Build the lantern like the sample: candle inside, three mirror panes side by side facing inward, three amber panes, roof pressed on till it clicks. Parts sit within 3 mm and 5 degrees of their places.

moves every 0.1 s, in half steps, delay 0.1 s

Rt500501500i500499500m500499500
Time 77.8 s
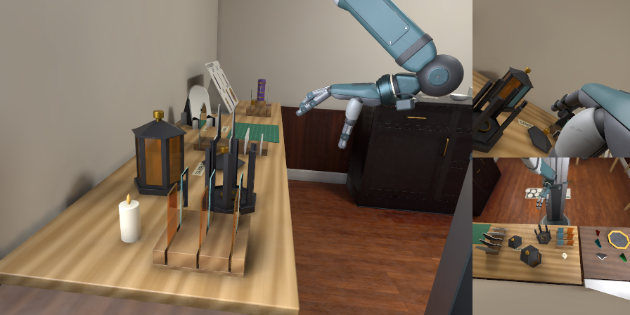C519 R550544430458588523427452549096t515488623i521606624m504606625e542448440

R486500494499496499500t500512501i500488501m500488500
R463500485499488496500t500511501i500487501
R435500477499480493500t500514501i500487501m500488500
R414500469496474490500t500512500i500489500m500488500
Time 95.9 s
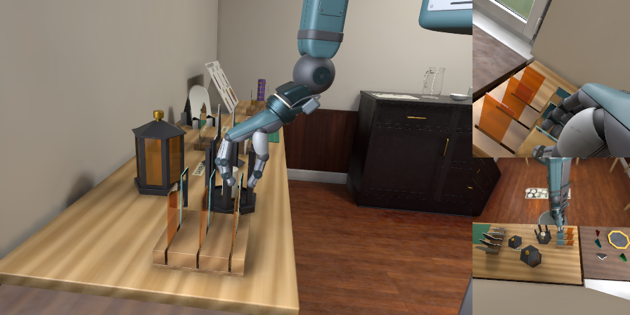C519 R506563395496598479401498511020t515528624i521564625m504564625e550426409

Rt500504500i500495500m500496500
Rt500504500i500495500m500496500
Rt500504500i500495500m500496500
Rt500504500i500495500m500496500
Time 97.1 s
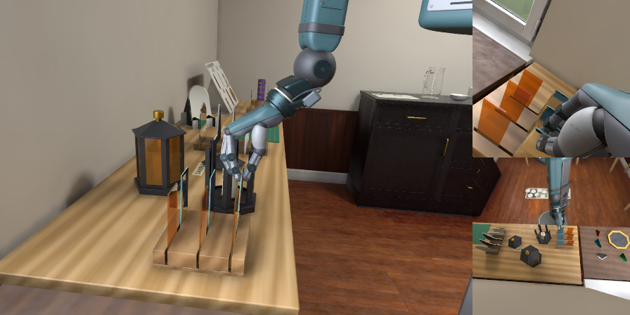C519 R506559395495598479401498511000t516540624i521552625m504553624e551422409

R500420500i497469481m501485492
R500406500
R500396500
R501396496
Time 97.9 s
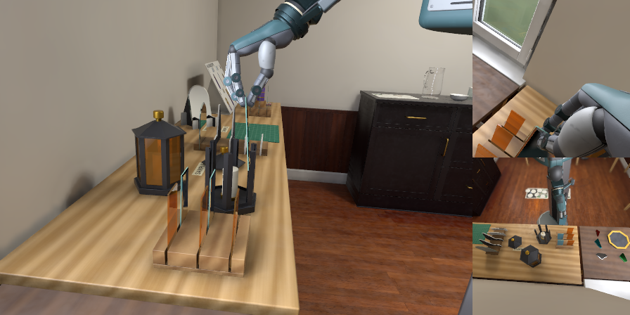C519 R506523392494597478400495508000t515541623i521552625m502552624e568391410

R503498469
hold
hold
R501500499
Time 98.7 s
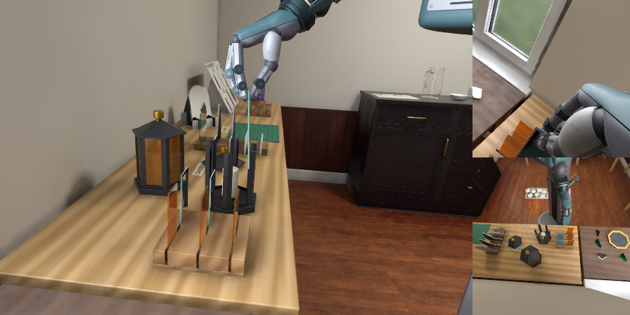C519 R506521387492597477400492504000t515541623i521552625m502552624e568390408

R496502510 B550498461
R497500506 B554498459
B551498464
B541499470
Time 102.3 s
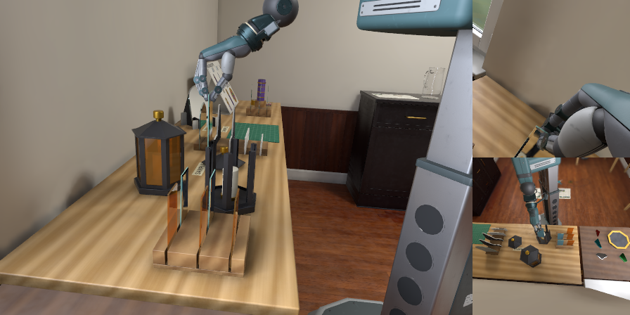C519 R488530433486598484401487510000t515541623i521551625m505552625e548398445

R500562506494506500500
R500568506494508500500
R501574504
R501576501499502501500
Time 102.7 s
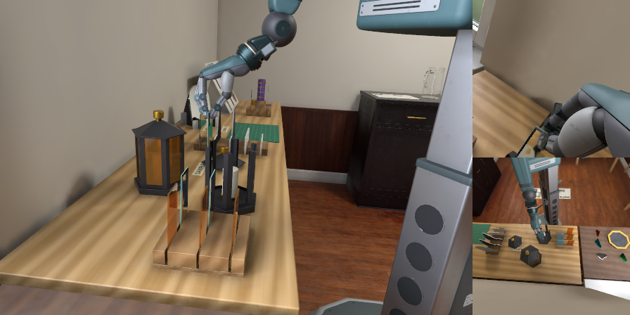C519 R488544434485597481402488516000t515541623i521551625m505552625e540412445

R500568500
R501558501
R501542501
R501530501
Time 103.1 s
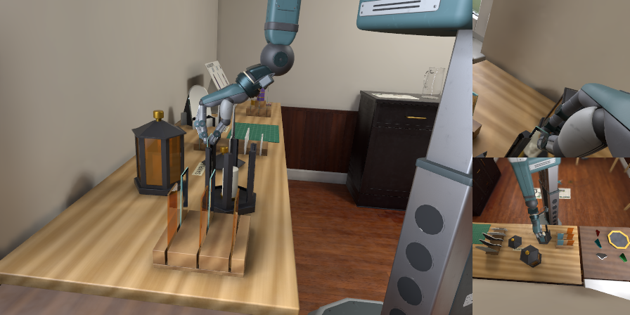C519 R488556434484597480402488516000t515541623i521551625m505552625e536422445

R500516500t507540474
hold
hold
Rt505532483i498475486m500489493
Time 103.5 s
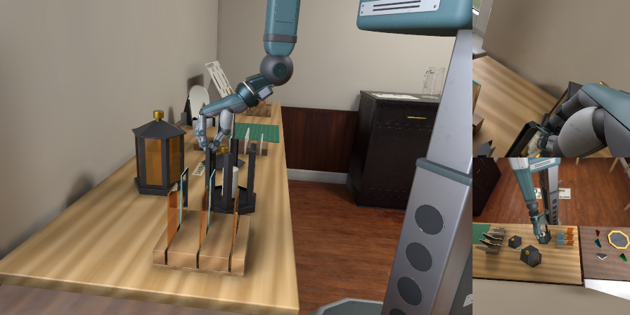C519 R488560434484597480402487516000t515541623i521551625m505552625e535426444

R500498500t501512496i499491496m500496498
R500496500t500499500i500501500m500501500
R501492501t500497500i500503500m500503500
R501476501t500495500i500505500m501505500
R500460497t500483500i500519500m501517500
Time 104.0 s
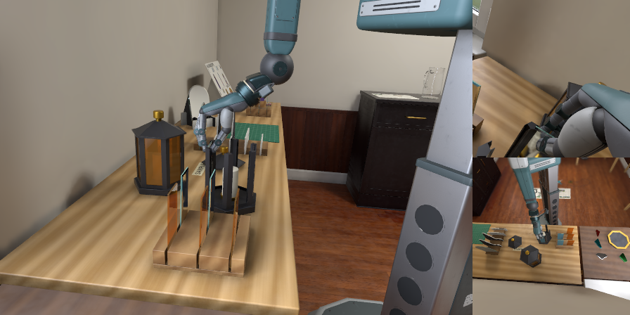C519 R488559435484597480402487516002t515538624i521554625m504555625e536426444

R502450479496500499500i500517499m500515500
R506452455492498497500t500490500i500511499
R509470429490496496500i500503500m499503500
R509490412487494496500
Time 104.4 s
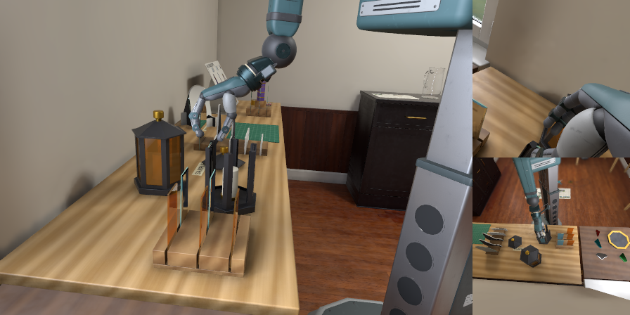C519 R489550428485596477402489516032t515523624i521570625m505570625e538417442

R512502404486494494500
R511504403486496494500
R511502408486496494500
R512504415489496494500
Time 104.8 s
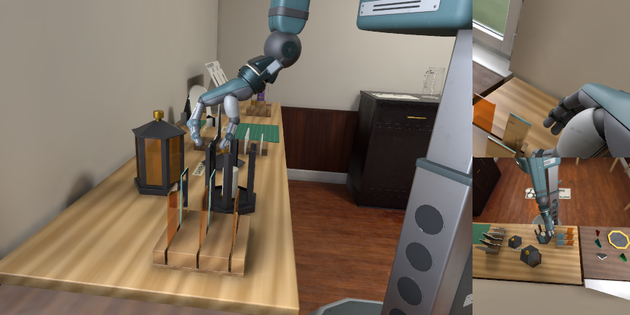C519 R491550408490594467401495513032t515523624i521571625m504570625e541416431

R508514439492498497500
R506524463494498497500
R503518483
hold
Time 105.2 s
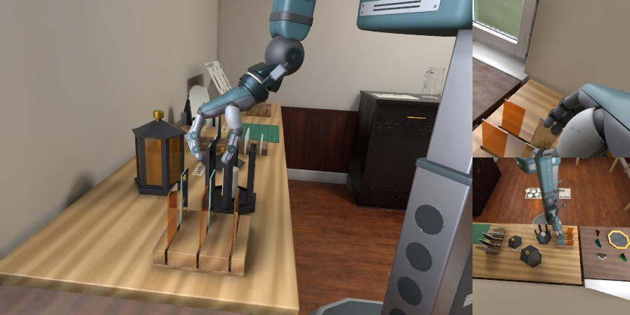C519 R492553397494592462401498511032t515523624i521571625m504570625e542420424

hold
hold
hold
R500520500t500504500i500495500m500496500
R501540501
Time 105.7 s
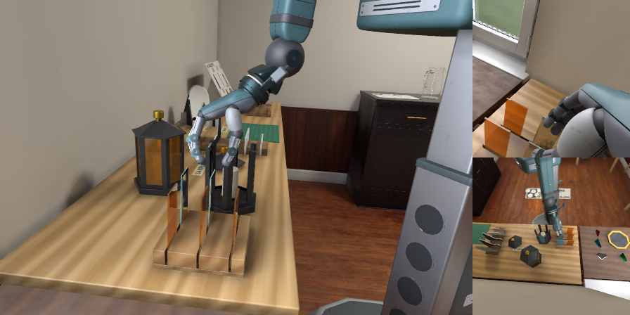C519 R492553397494592462401498511032t515523624i521570625m504570625e541422423

R500546503i500495500m500496500
R500540503t500503500i500495500m500496500
R500526503i500495500m500496500
Rt500503500i500495500m500496500
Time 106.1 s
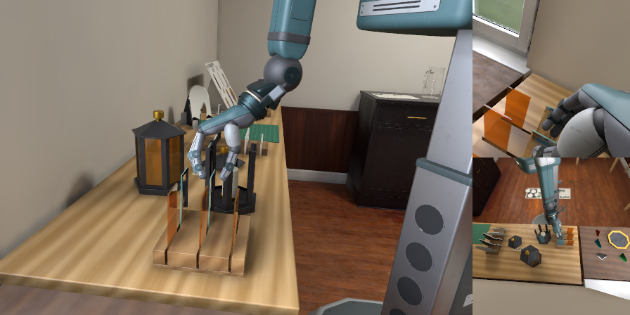C519 R492562397494592462401498511023t515527624i521565625m504565625e540428423

Ri500495500m500496500
Rt500503500i500495500m500496500
Rt500503501i500495500m500496501
Rt500503501i500494500m500496501
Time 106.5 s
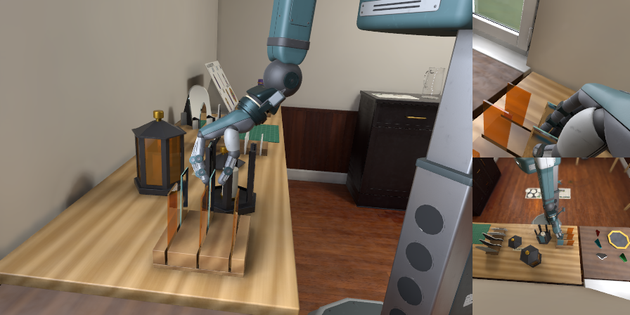C519 R492563397494592462401498511014t515530624i521558626m504560625e539430423

Rt500504500i500494500m500495500
Rt500506500i500495500m500494500
Rt499506500m500494500
Rt499505500m500496500
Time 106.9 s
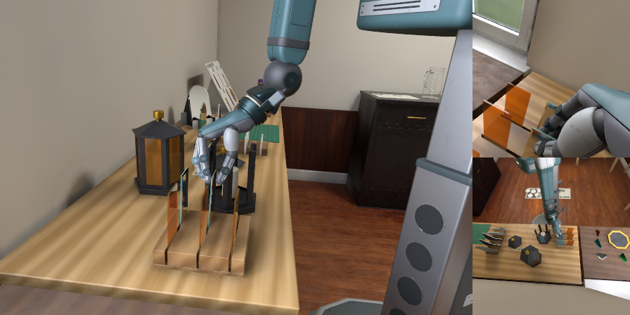C519 R492563397494592462401498511004t516534625i521553626m504555626e539430423

Rt500501499i500496499m500499499
Rt502518493i499485494m500493496
R501496499t505535482i497474487m501488493
R503480500t507545471i495467480m501484490
R503458500
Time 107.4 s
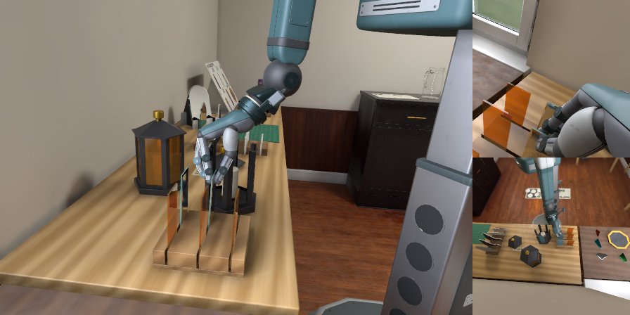C519 R492563397494592462401498511000t516538624i523550626m504551625e540430423

R503442500i495467479m500484490
R501436499t507544472
R499422499m500483490
R499406499
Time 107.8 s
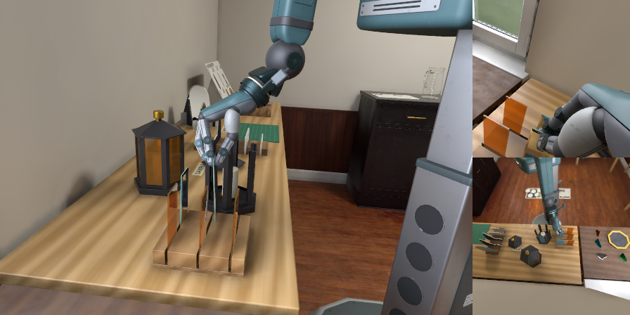C519 R493552397493592462401498511000t515539624i521550626m505551625e542420424

R501398499
R499396501
R483406508500502500500
R463424517500506500500
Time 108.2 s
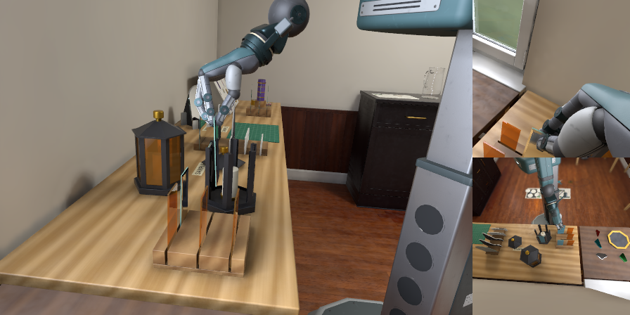C519 R492532397493592462401497511000t515539624i521550625m505551625e550401427

R437456531499510501500
R416484540500512503500
R406498544501512504500
R406500547501512504500
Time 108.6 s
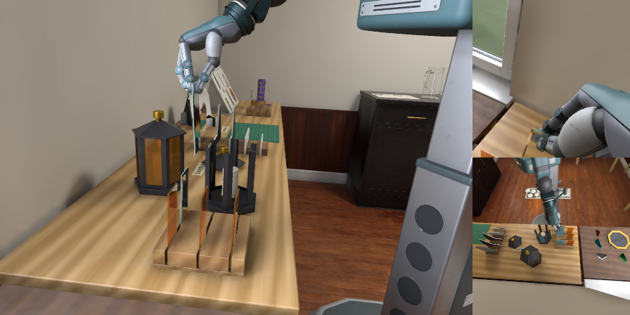C519 R480521403490592462402497518000t515539624i521550625m505551625e552396432

R409498547500512506500
R416498546500510506500
R433500538500508503500
R452500528500506503500
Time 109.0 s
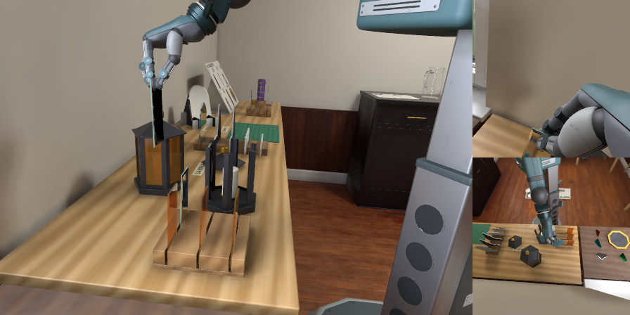C519 R461521412484592463403494525000t515539624i521550625m505551625e546403437

R474498517
hold
hold
hold
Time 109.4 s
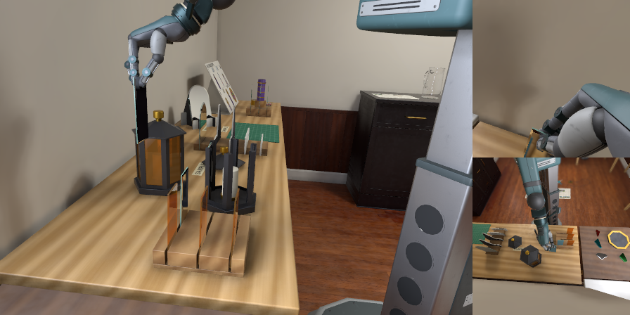C519 R454521416483592464404493528000t515539624i521550625m505551625e544406439

B499500499
B495500495
Rt509544472 B488500487
B479501474
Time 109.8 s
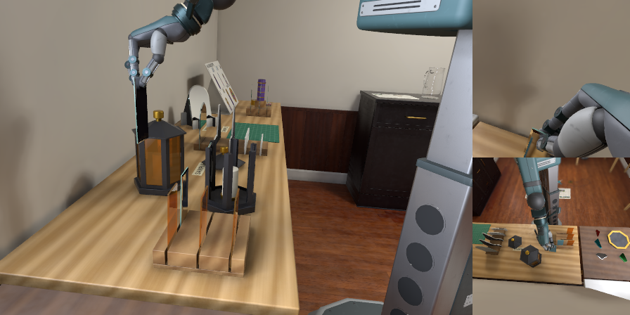C519 R454521415482591464404493528000t515539624i521550625m505551625e544406438

R501498499 B469501459
B461502448
R501498501 B454503439
B447505432
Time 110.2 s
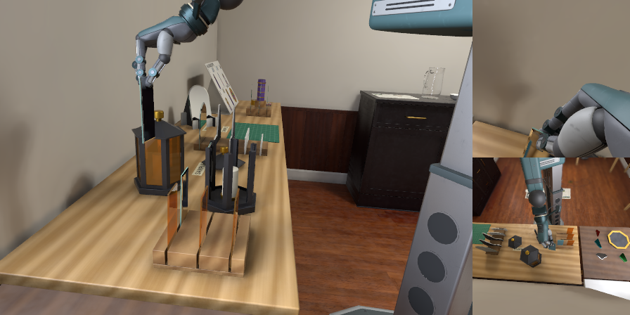C519 R458521417480592465407493535000t515539624i521550625m505551625e549406433

B441506426
R501500499500500500500 B436506424
B432507422
B428507420
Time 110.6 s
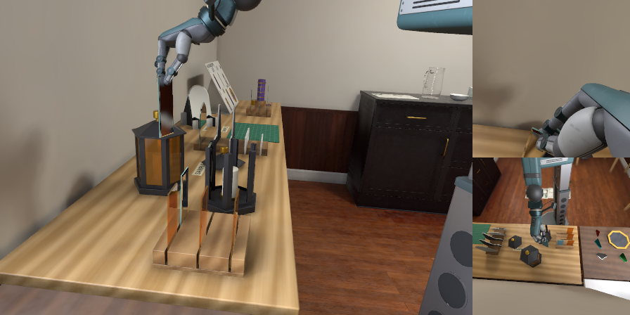C519 R466521428473592470415493553000t515539624i521550625m505551625e558406426

B427508420
B427507422
B428507424
B430507428
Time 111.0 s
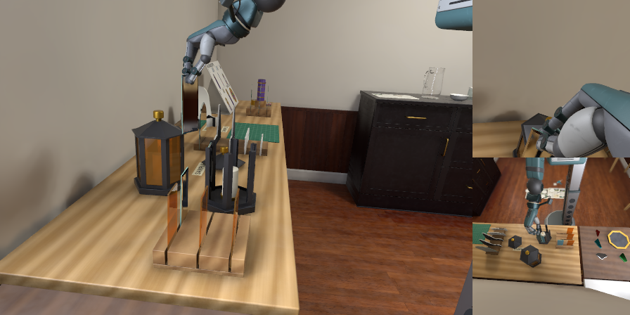C519 R478521437467592477430493571000t515539624i521550625m505551625e567406413

B433506431
B438506438
B443505442
B450504449
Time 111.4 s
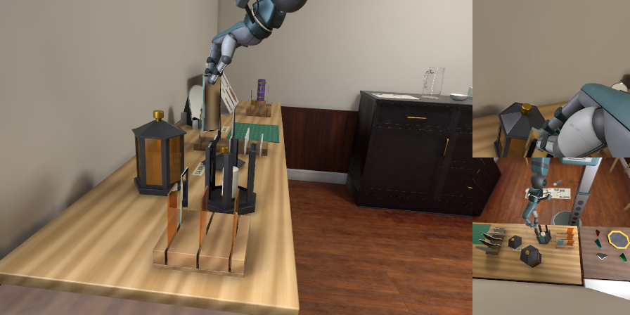C519 R489521441463592485447492585000t515539624i521550625m505551625e571406399

R499500501 B457504458
B464503465
B473503476
R500500500 B482502487
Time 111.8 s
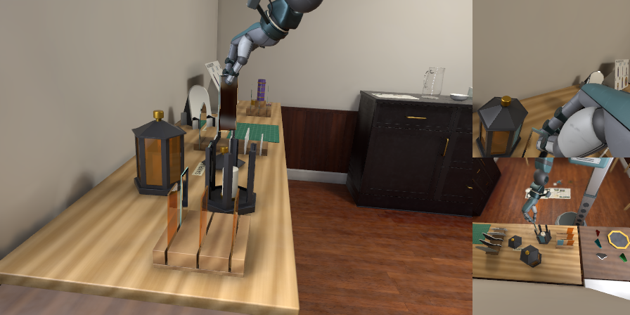C519 R498521444461592491461493592000t515539624i521550625m505551625e573406389

R500500500 B491502496
R500500500
hold
hold
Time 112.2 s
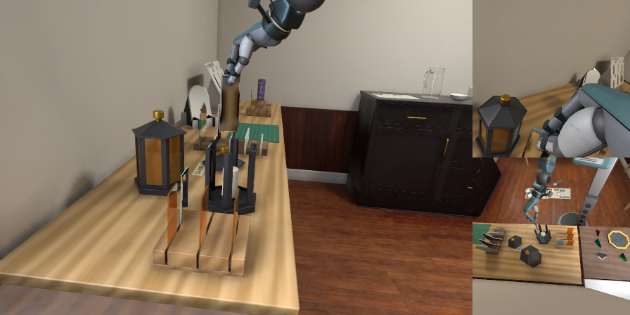C519 R498521441461592491462493592000t515539624i521550625m505551625e572406386

hold
hold
hold
hold
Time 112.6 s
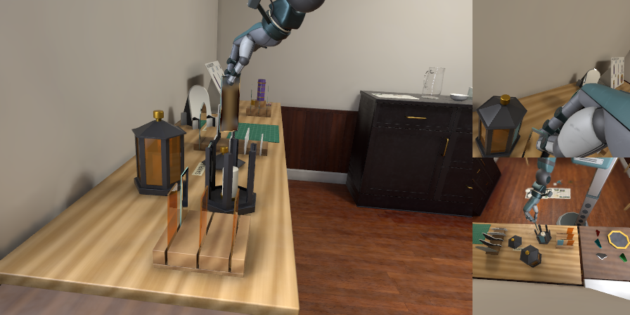C519 R499521442461591491463493592000t515539624i521550625m505551625e572406386

hold
hold
R499500501 B500500500
R494508514499506504500
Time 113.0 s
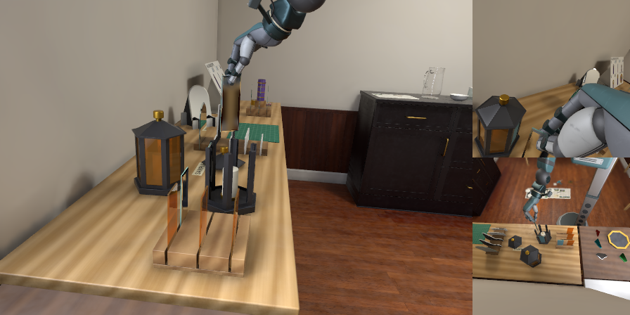C519 R499521442461591491463493593000t515539624i521550625m505551625e572406386

R488516525496510510500
R490522524497510508500
R493524515497506506500
R499520507
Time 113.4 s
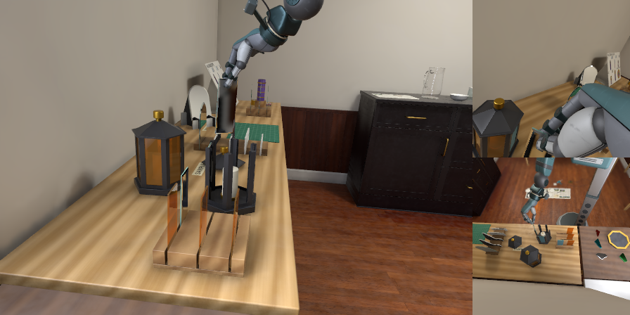C519 R497524446456589492468493594000t515539624i521550625m505551625e571410388

R501514504
R506508503
R507504501501502501500
R508502500
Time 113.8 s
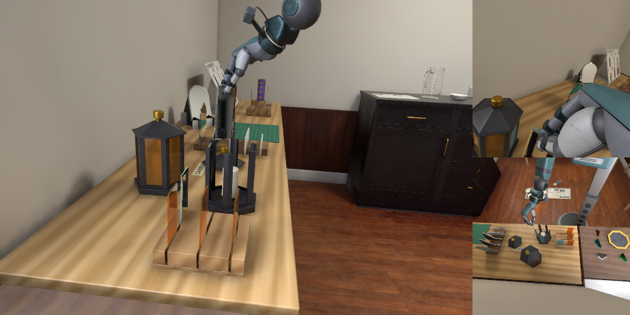C519 R497528447455589492469493595000t515539624i521550625m505551625e571413389

R508502500
R506504500
R500506500
R496510499500498497500
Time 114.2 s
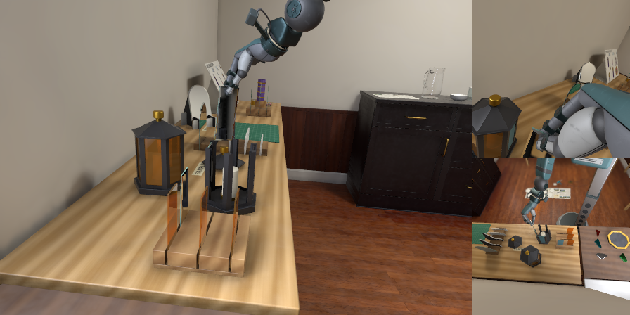C519 R498528447455589493470493595000t515539624i521550625m505551625e571414390

R493510499500496497500
R496506499
hold
hold
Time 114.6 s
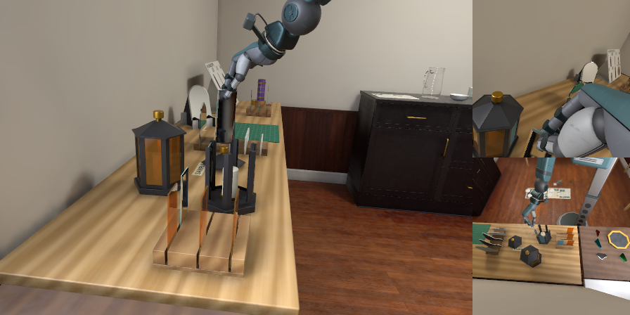C519 R497530447456589492468493595000t515539624i521550625m505551625e570415390

hold
R500500500
R500512500501498499500
R499532499503496497500
R494552497503494497500t510544472i495466479
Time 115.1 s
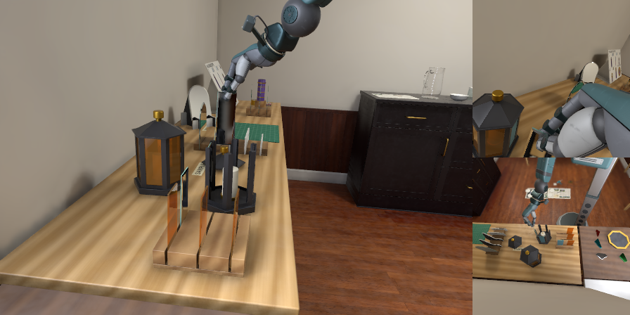C519 R497532447457590492468493594000t515539624i521550625m505551625e570416390

R494564497503494494500
R497572497
R499576499501498499500
R500574500
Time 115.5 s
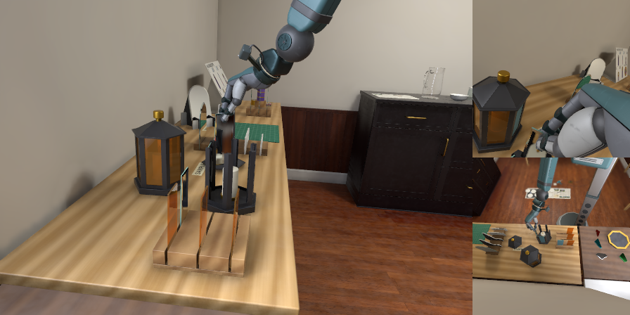C519 R496546447460591492464492593000t516539624i522550625m505551625e567427392

R500564500
R501548499
R501536499
R503524500
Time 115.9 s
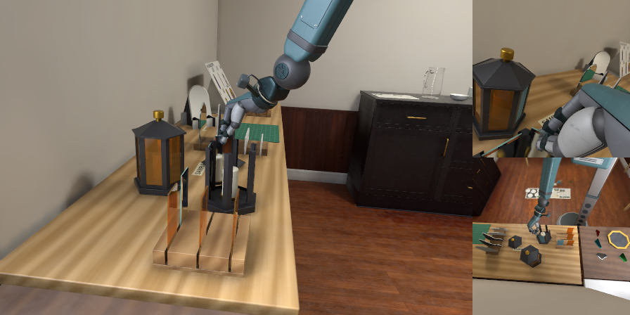C519 R496558446460591492464492593000t516539624i522550625m505551625e566439393

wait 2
R500500500
hold
Rt504525489i497482491m500492495
R500498500t501500500i500501500m500499500
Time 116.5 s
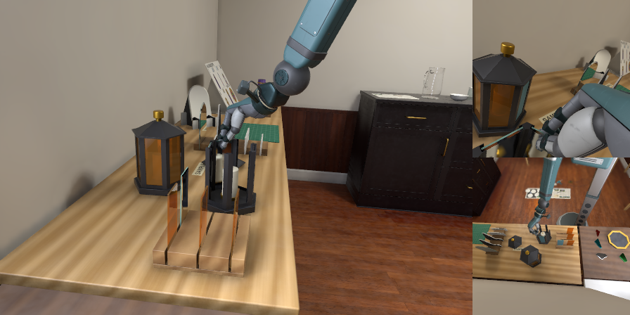C519 R496561447459591492464492593000t516539624i522550625m505551625e565442393

Rt500498500i500502501m500502500
R500498500t500496500i500503501m500504500
R500484500t500491500i500513500m500512500
R500462500t500482500i499519499m500519500
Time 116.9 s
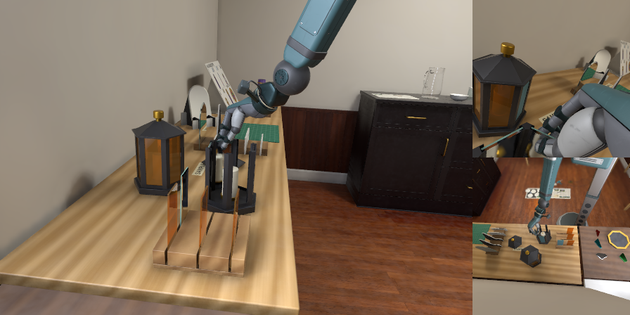C519 R496560447459591492464492593003t516535624i522553627m504554625e565442393

R497448491504494496500t499488500m500515500
R492448474507484490500t499494500i499509499m500508500
R485462462511476486500
R482482453514472486500t500501500
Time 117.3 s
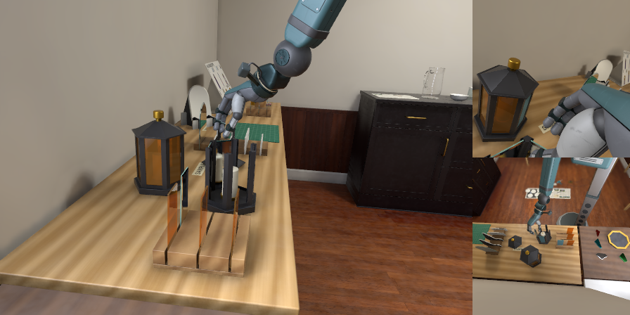C519 R495550443464593493457490590033t515522624i521571625m504570625e565433392

R481496452516470485500
R479500450516470485500
R481500449516470485500
R481502449516470485500
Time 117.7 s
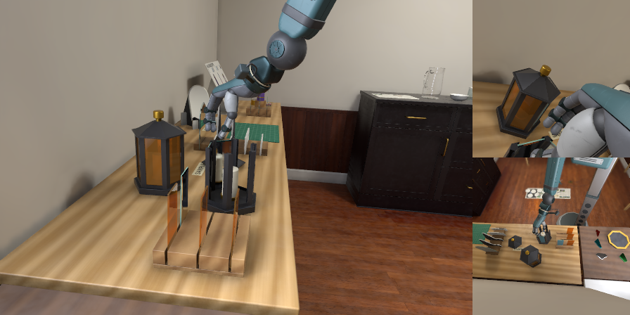C519 R491549434476597497437486577032t515523624i521570625m504570625e563429387

R481500452514470486500
R482500450514470486500
R481500449516470487500
R482502450516470487500
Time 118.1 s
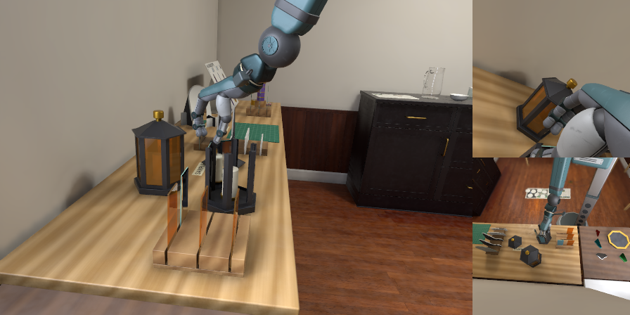C519 R487550423487599506419486557032t515523624i521570625m504570625e559427381

R482502450516468487500
R482502450516468487500
R482500450517470489500
R484500449517470489500
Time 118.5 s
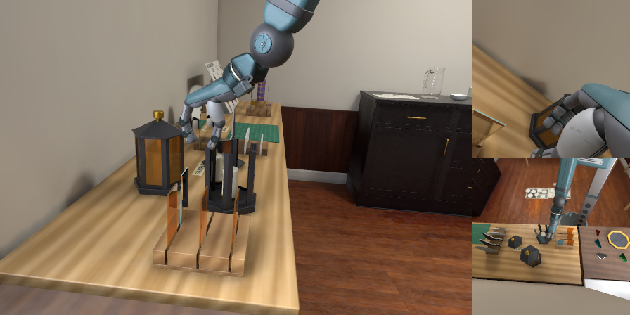C519 R484550414493599514408488538032t515523624i521570625m504570625e556426377

R484500449517470489500
R484502449517470489500
R483502452516470490500
R485502453516470490500
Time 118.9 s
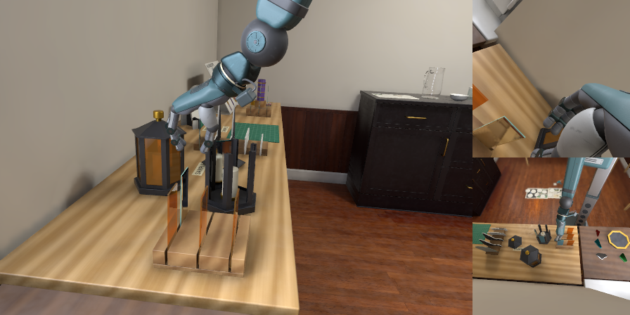C519 R481550404496597525401492515032t515523624i521570625m504570625e554425371

R488502459514474492500
R490502467510480493500
R493500479507488496500
hold
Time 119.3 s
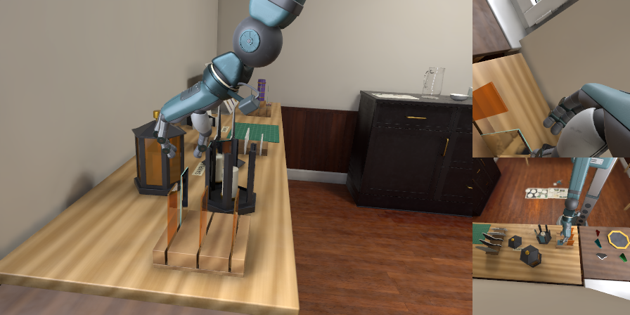C519 R479551397497594534400498497032t515523624i521570625m504570625e552425367

hold
hold
B496500496
R500500500500500500500 B483500484
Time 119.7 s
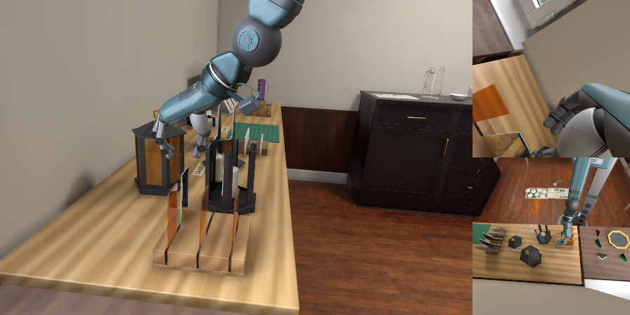C519 R478550397497594534400498496032t515523624i521570625m504570625e551425366

B467501469
R499500496 B457501460
R499500496 B457501460
B465501468
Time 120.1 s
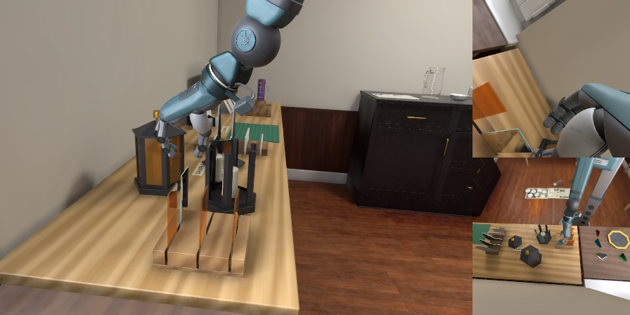C519 R479550397500594535400498506032t515523624i521570625m504570625e549425362

B480500481
R501500501
hold
hold
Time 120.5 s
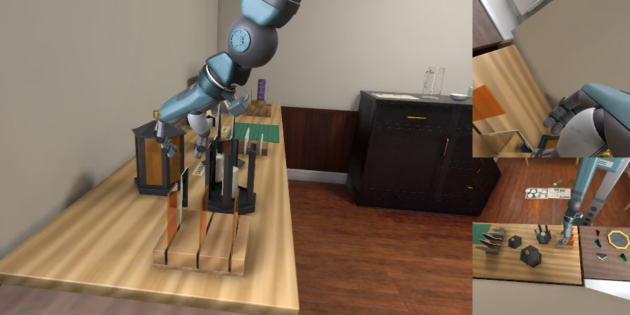C519 R479551398502594534401498510032t515523624i521570625m504570625e547425357

hold
hold
R500524500t500505500i500495500m500495500 B500500500
R500550503
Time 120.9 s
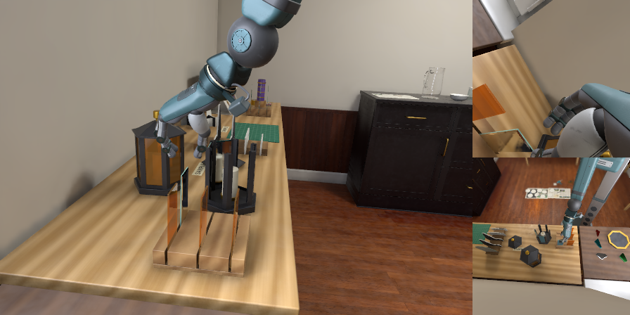C519 R479551398501594534401498510032t515523624i521570625m504570625e547425358

R499562504500502500500m500495500
R499554504499502501500t500504500i500495500m500494500
R500532500t500504500i500495500m500495500
R501510499500500500500t500504500i500495500m500494500
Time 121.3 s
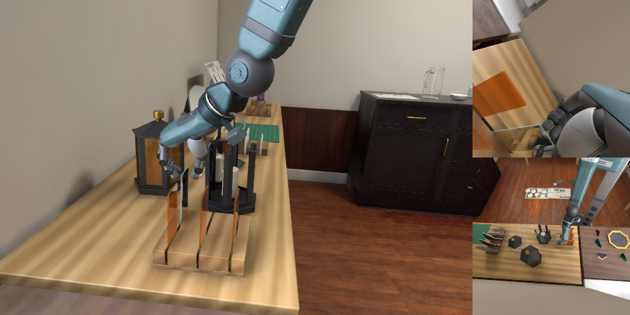C519 R479563399502594534401498511019t515529624i521564625m504563626e546435359

Rt500504500i500495500m500494500
Rt500504500i500495500m500494500
Rt500504500i500495500m500494500
Rt500504500i500495500m500494500
